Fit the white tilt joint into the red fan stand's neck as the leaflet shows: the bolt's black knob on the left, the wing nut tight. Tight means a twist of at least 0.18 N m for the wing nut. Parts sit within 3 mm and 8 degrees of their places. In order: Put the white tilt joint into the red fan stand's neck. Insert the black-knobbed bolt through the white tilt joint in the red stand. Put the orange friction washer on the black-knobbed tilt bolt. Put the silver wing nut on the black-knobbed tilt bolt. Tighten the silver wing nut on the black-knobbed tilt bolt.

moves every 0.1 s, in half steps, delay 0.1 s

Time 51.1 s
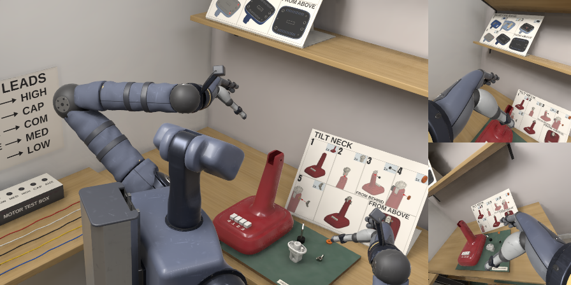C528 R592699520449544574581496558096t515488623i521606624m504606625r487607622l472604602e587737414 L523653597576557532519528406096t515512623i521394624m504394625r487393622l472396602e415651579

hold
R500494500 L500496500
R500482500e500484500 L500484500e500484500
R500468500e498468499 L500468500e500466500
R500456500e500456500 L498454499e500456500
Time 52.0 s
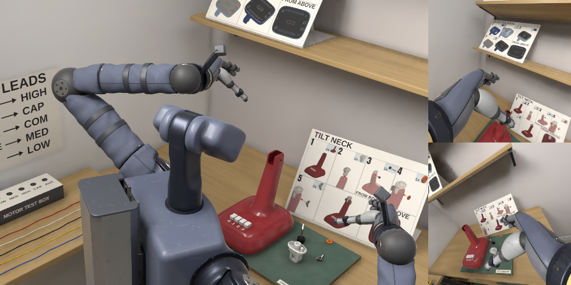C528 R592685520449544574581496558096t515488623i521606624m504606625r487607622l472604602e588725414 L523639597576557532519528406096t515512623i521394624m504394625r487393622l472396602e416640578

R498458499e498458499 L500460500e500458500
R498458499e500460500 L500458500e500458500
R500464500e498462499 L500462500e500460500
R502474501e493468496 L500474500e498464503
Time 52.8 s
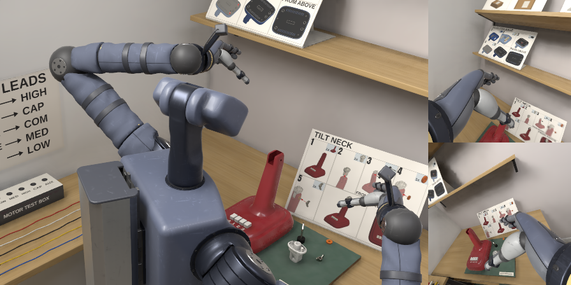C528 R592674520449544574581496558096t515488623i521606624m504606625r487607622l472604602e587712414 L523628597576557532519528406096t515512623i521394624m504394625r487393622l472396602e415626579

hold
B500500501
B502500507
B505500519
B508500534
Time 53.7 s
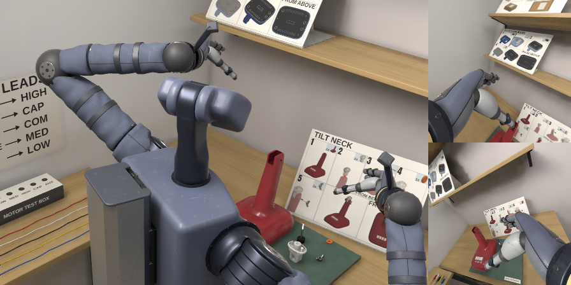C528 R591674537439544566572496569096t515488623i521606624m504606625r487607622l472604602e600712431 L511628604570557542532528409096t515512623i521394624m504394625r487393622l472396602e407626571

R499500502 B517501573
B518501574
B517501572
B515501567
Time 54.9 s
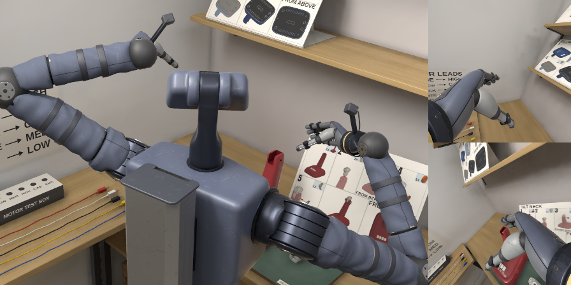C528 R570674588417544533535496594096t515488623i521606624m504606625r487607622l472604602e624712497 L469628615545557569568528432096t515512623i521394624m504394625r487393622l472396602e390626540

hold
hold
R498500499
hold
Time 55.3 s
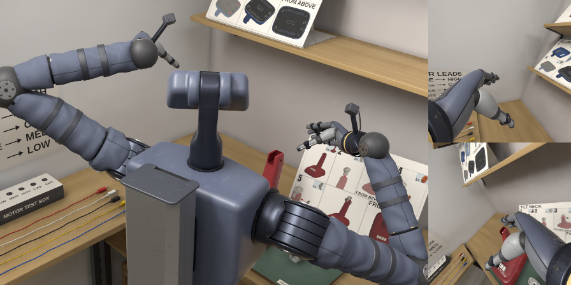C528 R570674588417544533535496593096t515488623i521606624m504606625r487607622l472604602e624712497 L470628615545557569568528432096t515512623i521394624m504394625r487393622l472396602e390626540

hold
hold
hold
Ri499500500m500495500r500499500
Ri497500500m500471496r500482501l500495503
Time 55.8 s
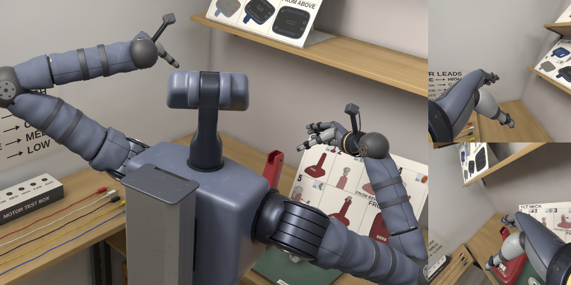C528 R570674588417544533535496593096t515488623i521606624m504606625r487607622l472604602e624712497 L470628615545557569568528432096t515512623i521394624m504394625r487393622l472396602e390626540

Ri495500500m501447477r501452490l503467506
Rm502448460r502438461l507440489
Ri497500500m502470456r502457450l507444460
Rr501484462l502472455
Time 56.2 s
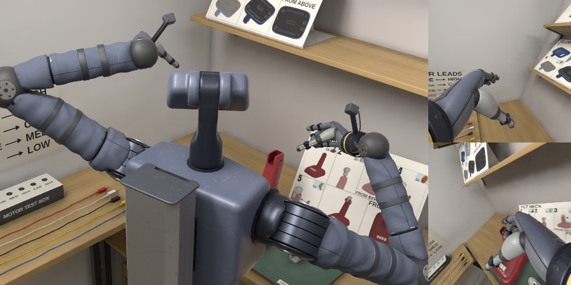C528 R570674588417544533535496593073t515488623i516604624m505548594r489546597l477554601e624712497 L470628615545557569568528432096t515512623i521394624m504394625r487393622l472396602e390626540

Rm500499489r501498481
Rm500499497l501500492
Rr500500496l501500496
Rr500500498 Lr500501500
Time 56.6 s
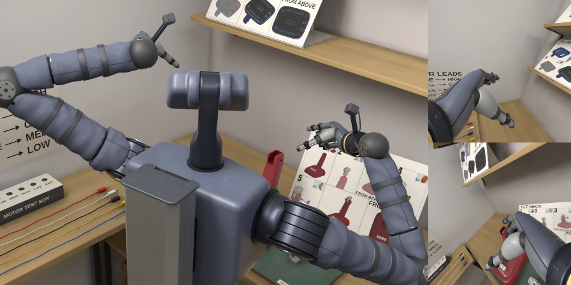C528 R570674588417544533535496593072t515488623i515605624m506544575r490540568l479539563e624712497 L470628615545557569568528432096t515512623i521394624m504394625r487393622l472396602e390626540

Li501500500m501500500r500518501l500505503
Rl500500499 Li502500500r501547490l503533506
Li502500500m502500500r502562461l507560489
Lr502543450l507556460
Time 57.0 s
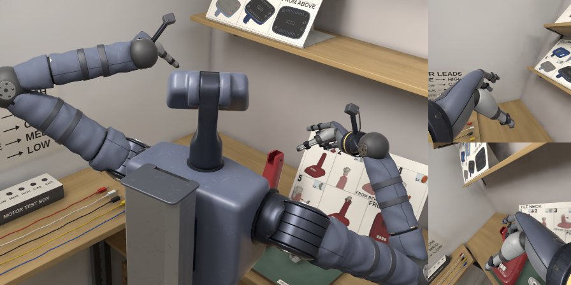C528 R570674588417544533535496593072t515488623i515605624m506543575r490540566l479539560e624712497 L470628615545557569568528432096t515512623i523395624m505394625r488430617l474418609e390626540

Lr501517458l502528455
Ll501505473
Lr501500494l501500492
Rt500503501i500496501 L501504503498502499500t500497501i500503501m500503500r501500498l501500495
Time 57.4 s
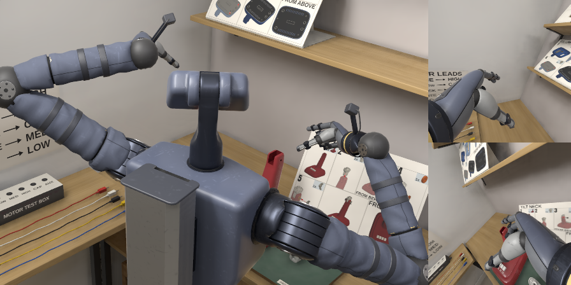C528 R570674588417544533535496593072t515488623i515605624m506543575r490540566l479539560e624712497 L470628615545557569568528432096t515512623i523394624m506394625r489460567l478461564e390626540

R501510498491510503500t500504501i500492502m500500499 L507526529492510495500t500493502i500506502r500500498e483524563
R502524497480522508500t500513503i500484504m500500497r500501498l500500498 L516554559482520488500t500498501i500505501r500500499e473548607
R501530498475526512500t500505501i500495501m500501500r500501500l501500500 L520572578477524485500t500495500i501504500m500505500e475562608
R499530497475526512500t500507500i500498499m500500501 L520574578477526485500t500493501i500501500m500504500
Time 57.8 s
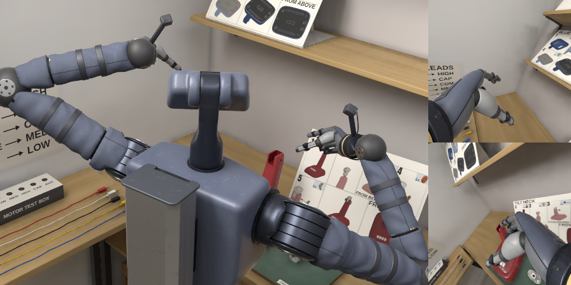C528 R571677588419544538545507589058t515496625i515594627m506543573r490540565l478539559e625711496 L472636622555560558562517423095t515508624i523400626m506397625r490460566l479461560e387631552

R502528494476526511500t500501499i500498498r500500501l500500501 L522572572477526485500t500477503i500508502m500510501r500500498l500499498
R503526492476526511500t500504499i500497498 L523570570477524485500t500496500i500504500m500505500r500500501l500499500
R502528494475526512500t500507500i500495500 L523570575477524485500t500498498i500505499m500504500r500500501l500500501
R502528497475526512500t500514501i500490501m500500498r500500498l500500498 L523572578476526486500t500503497i500505498m500504499e505566558
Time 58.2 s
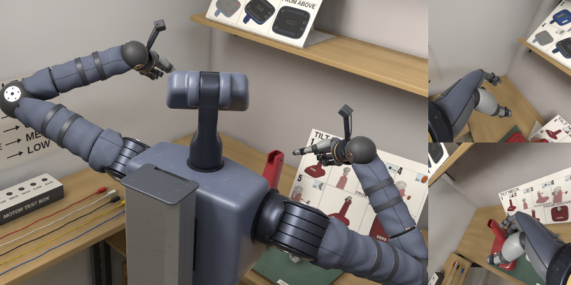C528 R571683587423544546560527575052t515500624i515590625m506543574r490540566l478539560e626710495 L478652638572561535547495412073t515495626i523407627m506405626r490460566l479460559e384648572

R502528497475526512500t500502500i500498500m500501500r500499500l501500500 L524574576477526485500t500501499i500502499m500505500
R502528494476526511500t500506499i500493499m500500501r500500501 L524574573477524485500t500497500i500505500m500507500
R502528494476526511500t500507499i500493499m500500501r500500501l500500501 L528570566477524485500t500495500i500506500
R501528496475526512500t500510500i500489500 L537572560477524485500t500492500i500509500m500507500
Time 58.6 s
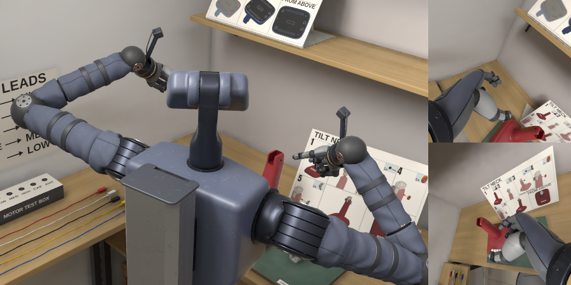C528 R572690586429547552570545556039t515509624i515582625m506544574r490540566l479539560e626709498 L484668653583556508527474407068t515495625i523412625m506412625r490460566l479461560e386661584

R502528497473526511500t500509500i500495500 L547574552477524485500t500496500i500505500
R502528497473526511500t500503500i500496500 L557572545477524485500t500494500i500505500m500507500
R502526497476526511500t500502500 L565572536477524485500t500496500i500505500
R502526494476526511500t500505499i500493499m500500499r500500499l501500499e505478518 L571572527478526486500i500505500m500505500
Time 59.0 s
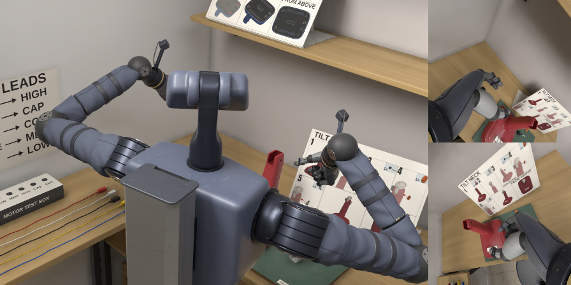C528 R572696585435551557574560531026t515518624i515575625m506544574r490540566l478539560e625708503 L495683663588544482505456411053t515488625i523420625m506419625r490460566l479461560e395680599

R502526494475526512500t501514498i502484497m500500497r500500497l501500497e512460510 L573572524478526486500t500496500i500504500m500505500
R503528495475526512500t500501500i500498500m500500501r499500500l501500500e516454505 L574572525477524485500t500496500
R502528497475526512500i499506501m500500501r500500501l500500501e514454507 L574572525477524485500t500497500
R502526497475526512500e512456508 L574572525476524486500t500489498i500506499m500506498r500500497l500500498
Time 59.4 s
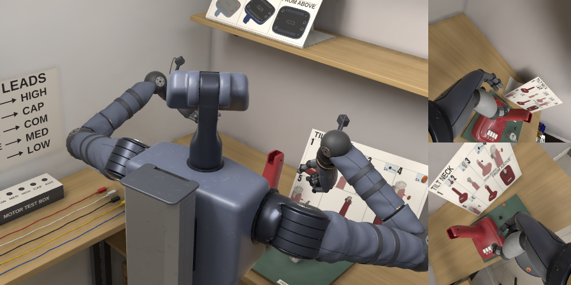C528 R573702584443556559572569504015t516525624i516566625m506543573r490540565l479539559e627701506 L511699668586529458482441421044t515483625i523424625m506425625r490460566l479461560e413698610

R502526497476526511500e508458510 L574572525476524486500t500499500i501500500m501500500r499500500l501500500
R503526495476526511500e505468511 L574572525477524485500i500499500m500498500
R502524497479522510500e502476511 L567564522480520487500m500497501r500500501l500500501
R501520498482518510500e504476508 L556554517483518489500
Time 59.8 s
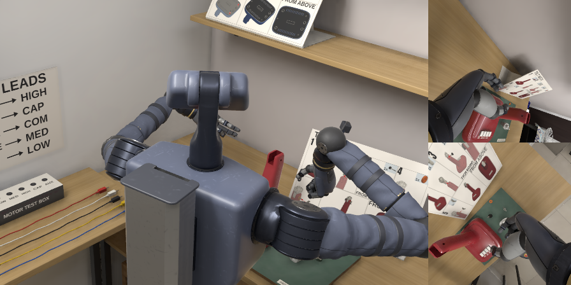C528 R574708584450562560564574477023t515521624i515573625m506544574r490540566l479539560e629693508 L527714673578510439461432438040t515481624i524425625m506425625r490460566l479461560e437707617

R501518496482518510500e501484510 L548548515487516491500
R501520496480520508500e500482512 L531530508491508496500
R502524497476524511500e498482513 L511510502496502499500
R501526496476526511500
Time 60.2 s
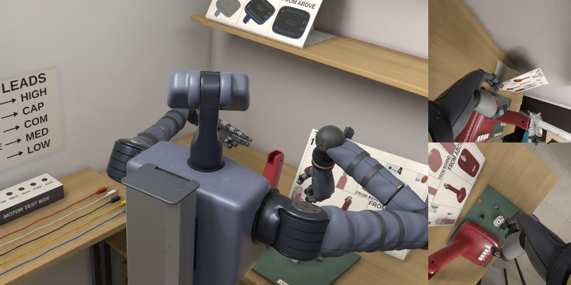C528 R575713583454568557554573457023t515521624i515573625m506544574r490540566l479539560e630688510 L535722675573500431451429449042t515482624i523425625m506425625r490460566l478461560e457705621

R499526497476526511500e496498514
R501528498475526512500e500484512
R504526498477526513500
R504526498475526512500
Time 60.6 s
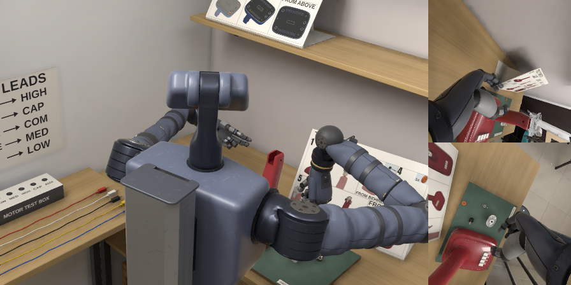C528 R575719582459574553536566435023t515521624i515573625m506544574r490540566l479539560e629686513 L535722675573500431451429449042t515482624i523425625m506425625r490460566l478461560e457705621

R502526497475526512500
R502528497476526511500
R502528497476526511500
R501528498475526512500
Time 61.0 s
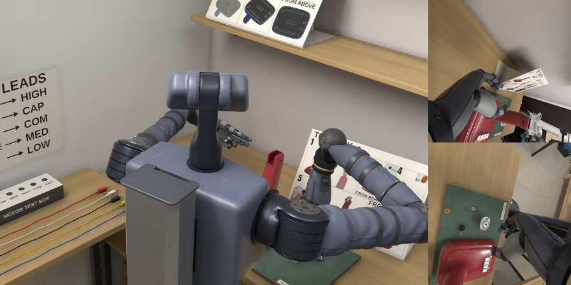C528 R576726582462580546516555418023t515521624i515573625m506544574r490540566l479539560e628688515 L535721675573500431452429449042t515482624i523425625m506425625r490460566l478461560e457705621

R503526499475526512500
R504526498476526511500
R504528498478526512500 L500500500
R502528497478526512500
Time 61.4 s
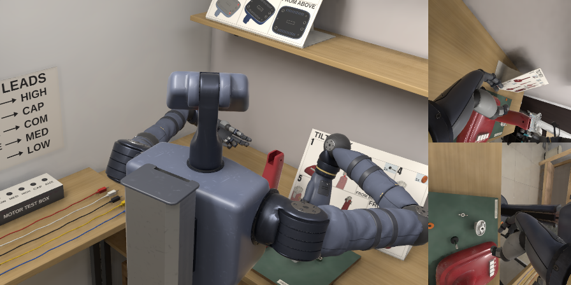C528 R576732581463585538494539408023t515521624i515573625m506544574r490540566l479539560e626691517 L535722675573500431452429449042t515482624i523425625m506425625r490460566l478461560e457705621

R502528497475526512500
R504528498475528512500
R504528498476528511500
R503528499478524512500
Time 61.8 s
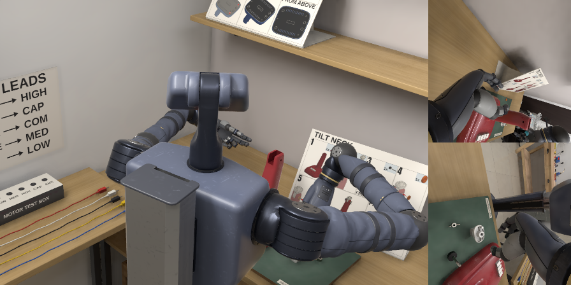C528 R577738580463588530472520406023t515521624i515573625m506544574r490540566l479539560e625696518 L535722675573500431452429449042t515482624i523425625m506425625r490460566l478461560e457705621

R503530499478522512500
R500534500482520510500
R497536501487516506500
R494538501492510504500
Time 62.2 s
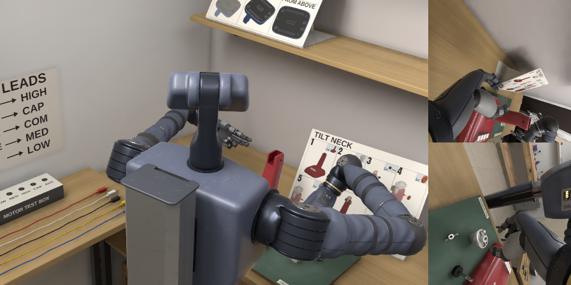C528 R577745580460589522456503410023t515521624i515573625m506544574r490540566l479539560e623700518 L535722675573500431452429449042t515482624i523425625m506425625r490460566l478461560e457705621

R493540503
R495528504498502499500
R499512502
R500502500
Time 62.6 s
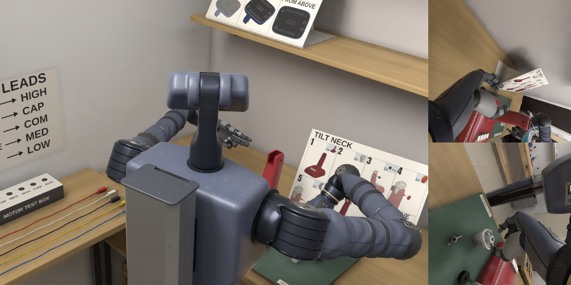C528 R576752581460589521453500412023t515521624i515573625m506544574r490540566l479539560e621704519 L535722675573500431452429449042t515482624i523425625m506425625r490460566l478461560e457705621

hold
hold
R494514501502500501500
R489526502
R490528501
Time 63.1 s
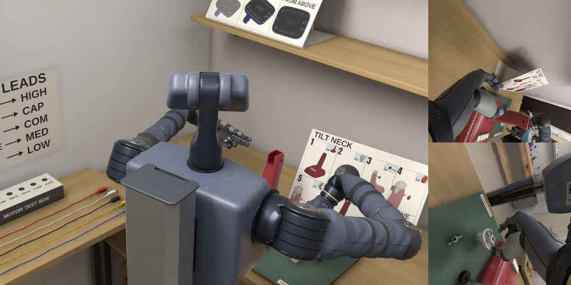C528 R576753581460589522453500412023t515521624i515573625m506544574r490540566l479539560e621704519 L535722675573500431452429449042t515482624i523425625m506425625r490460566l478461560e457705621

R494522501
R497512501
hold
R500500500
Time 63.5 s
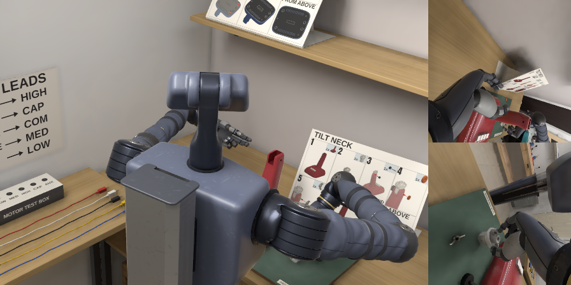C528 R574758581460589522453500412023t515521624i515573625m506544574r490540566l479539560e620706519 L535722675573500431452429449042t515482624i523425625m506425625r490460566l478461560e457705621

R500500500500498500500t500506500i500495500
hold
Ri500495500
Rt500504500i500495500
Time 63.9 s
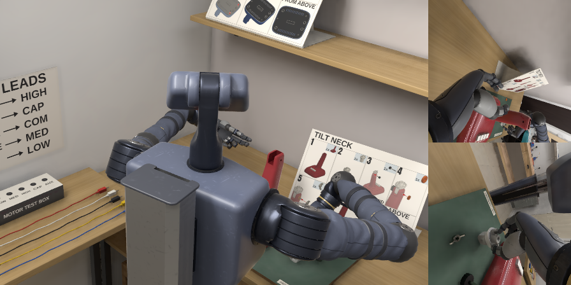C528 R574758581459589521453500412016t515526624i515569625m506543574r490540566l479539560e620706520 L535722675573500431452429449042t515482624i523425625m506425625r490460566l478461560e457705621

Rt500504500i500495500
Ri500495500
Rt500499500
Rt500506498i501493498m500500499r500500499l500500499
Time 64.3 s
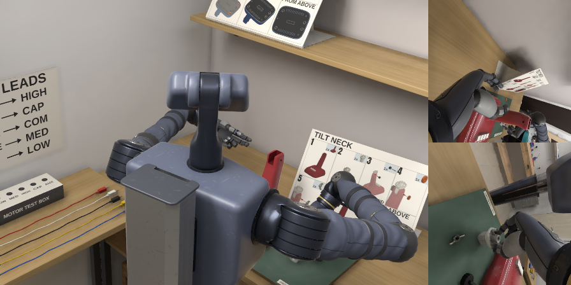C528 R574758581460589521453500412011t515528625i515565626m506543574r490540566l479539560e620706520 L535722675573500431452429449042t515482624i523425625m506425625r490460566l478461560e457705621

Rt501511497i502489496m500500497r500500497l501500497
Rt500509498i501492497
Rt501510498m500500497r500500497l501501497
Ri501491498m500500497r500500497l501500497
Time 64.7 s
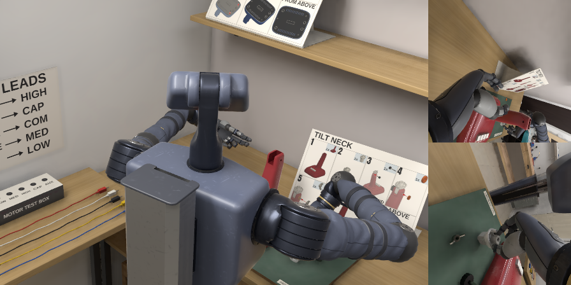C528 R574758581460589521453500412011t514528624i516564625m506544571r490540563l479539557e620706520 L535722675573500431452429449042t515482624i523425625m506425625r490460566l478461560e457705621

Rm500500497r500500497l500500498
Rt501511497i501490497m500500497r500500497l500500498
R500492500m500500497r500500497l500500498
R500476500t502511497i502489497m500500497l500501498
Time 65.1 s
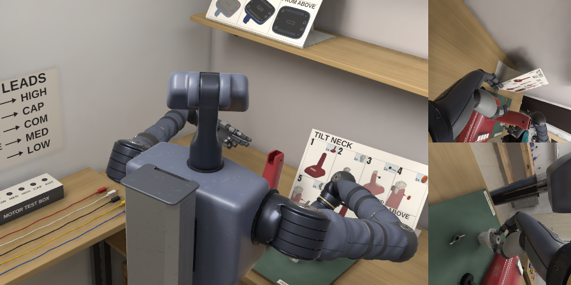C528 R574758581460589521453500412010t514529624i515564625m506544568r490540560l479539554e620706519 L535722675573500431452429449042t515482624i523425625m506425625r490460566l478461560e457705621

R500460500t502512497i502488497m500500497r500501498l500501498
R498452499m500500497
R500460500t501511497m500501498l500501499
R500480500t501508499i501493498r499501499
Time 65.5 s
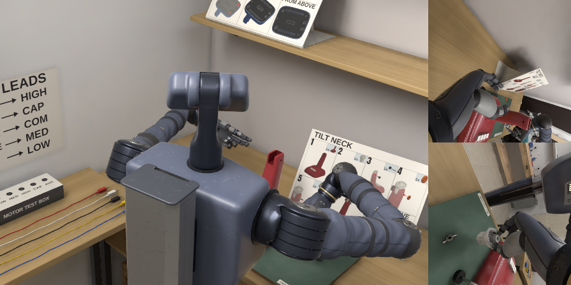C528 R574749581460589522453500412007t515531624i516562625m507544564r491541557l479540552e621703520 L535722675573500431452429449042t515482624i523425625m506425625r490460566l478461560e457705621

Rm500501499l500501499
Rr499501499
Rr500502499
hold
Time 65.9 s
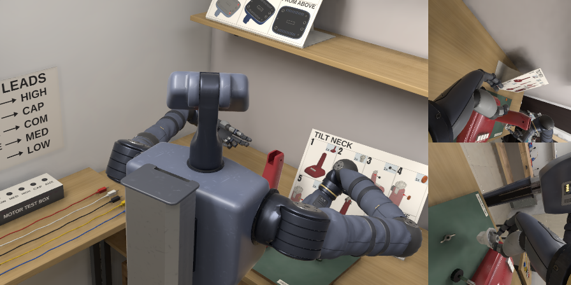C528 R574748581460589521453500412008t515531625i516562625m507545563r490542556l478542551e621702520 L535722675573500431452429449042t515482624i523425625m506425625r490460566l478461560e457705621

hold
R496474514500516500500
R491450528502532501500
R488440533502538501500
R486442532500538500500
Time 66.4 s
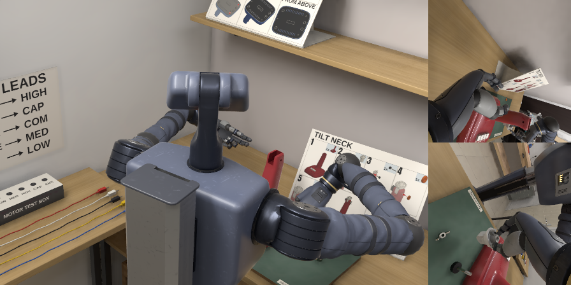C528 R573741585463589528440500420008t515531625i516562625m507545563r490543556l478542551e622701519 L535722675573500431452429449042t515482624i523425625m506425625r490460566l478461560e457705621

R487440534500536500500
R487442534502536501500
R487442534502536501500
R488442533502538501500t500509497i501491497
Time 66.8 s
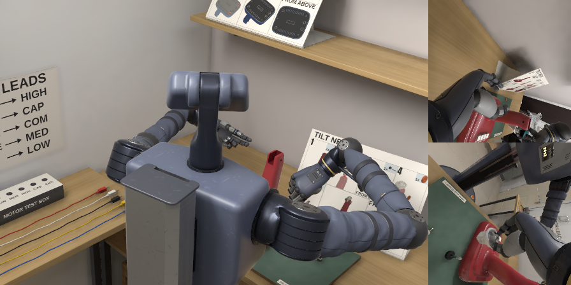C528 R570728593472589537420500439008t515531625i516562625m507545563r490543556l478542551e624696520 L535722675573500431452429449042t515482624i523425625m506425625r490460566l478461560e457705621

R487440534502538501500t500508497i501492497
R487442534502536501500i501492498
R485442533502536501500i501493498
R485442533502536501500
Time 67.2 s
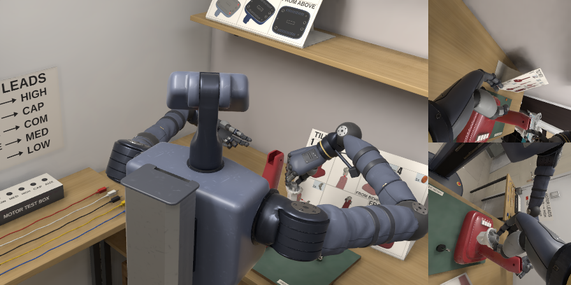C528 R568716601483588544407500464008t515531624i516562625m507545562r490543556l478542551e624691521 L535722675573500431452429449042t515482624i523425625m506425625r490460566l478461560e457705621

R487442534502538501500
R487442534500538500500
R487440534500536500500
R486442536502536501500
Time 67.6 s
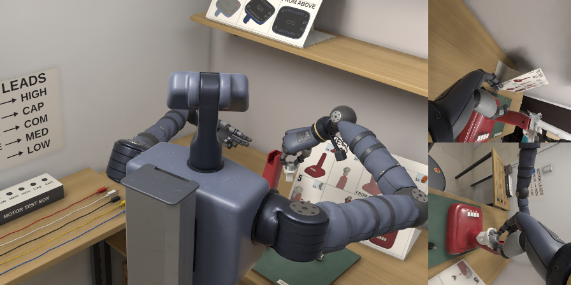C528 R565703609496588547400500492008t515531624i516562625m507545562r490543556l478542551e624684524 L535722675573500431452429449042t515482624i523425625m506425625r490460566l478461560e457705621

R485448538502538501500
R484456542502538501500
R483466548502536501500i501492498
R481476554502536501500t501509498i501491498
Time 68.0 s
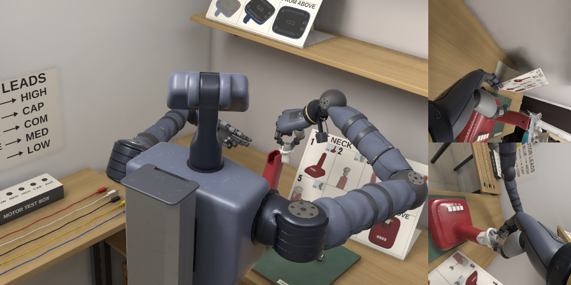C528 R562692618509588546402499520008t515531624i516562625m507545562r490543556l478542551e622675529 L535722675573500431452429449042t515482624i523425625m506425625r490460566l478461560e457705621

R480490556502534501500t501511497i502489497
R480502556500530500500t501513497i502487496
R484512547500522500500t501514496i502485495
R490516534503516499500t501516495i502483494
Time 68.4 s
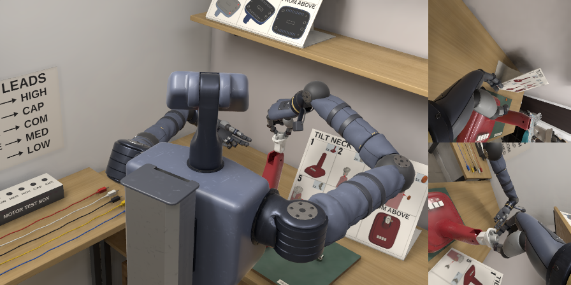C528 R558691630519588543410499543007t515531624i516562625m507545562r490543556l478542551e615669537 L535722675573500431452429449042t515482624i523425625m506425625r490460566l478461560e457705621

R495514518t502518494i503481493
Rt501512497i502487496
R498500499500500500500t501507498i501492498
hold
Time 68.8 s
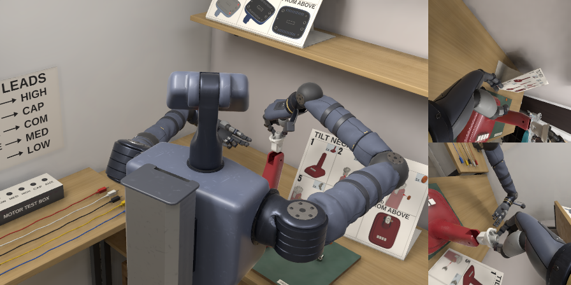C528 R557693633521588542412499547007t515531624i515562625m507545562r490543556l478542551e613669540 L535722675573500431452429449042t515482624i523425625m506425625r490460566l478461560e457705621

R500500500
hold
R501500498502500501500
R507504493511500512500
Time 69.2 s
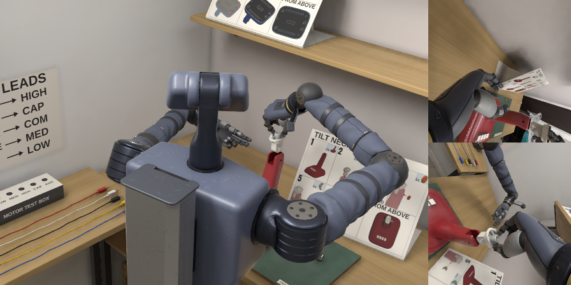C528 R557693633521588542412499547008t515531624i515562626m507545562r490543556l478542551e613669541 L535722675573500431452429449042t515482624i523425625m506425625r490460566l478461560e457705621

R512506489517500521500
R515510488515500517500t501508498i502491497
R508510491509500511500i501492497
R502508497
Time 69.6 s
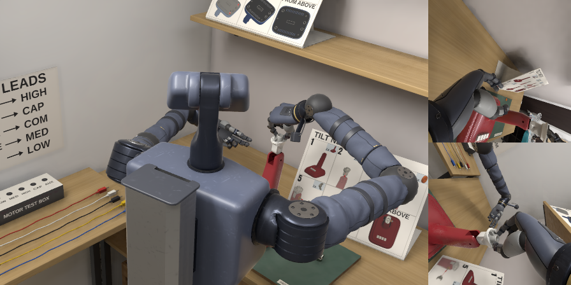C528 R559695632512585551413484547008t515531624i516562625m507545562r490543556l478542551e618675535 L535722675573500431452429449042t515482624i523425625m506425625r490460566l478461560e457705621

R500504500498500499500
R498506503494500494500
R495508504492500490500
R491510506489500488500
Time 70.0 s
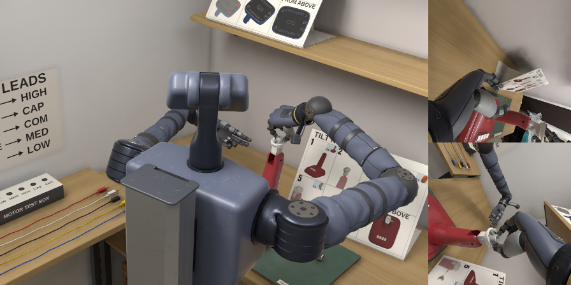C528 R559696632513586550413486547008t515531624i515562625m507545562r490543556l478542551e618676534 L535722675573500431452429449042t515482624i523425625m506425625r490460566l478461560e457705621

R489508509489500488500
R493506507493500493500
hold
R500500500498500499500
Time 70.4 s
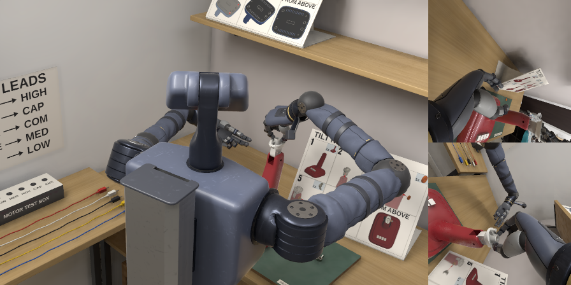C528 R558698633519588544412495547008t515531624i515562625m507545562r490543556l478542551e614673539 L535722675573500431451429449042t515482624i523425625m506425625r490460566l478461560e457705621

hold
hold
R498500499
hold
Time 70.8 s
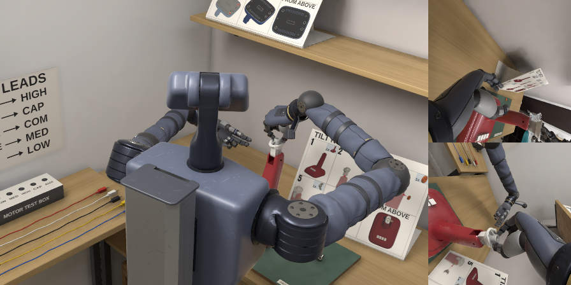C528 R558698633519588543412496547008t515531624i515562625m507545562r490543556l478542551e614673539 L535722675573500431452429449042t515482624i523425625m506425625r490460566l478461560e457705621

R501508498501502498500
R500516500
R500518500501500498500
R500514500501500498500
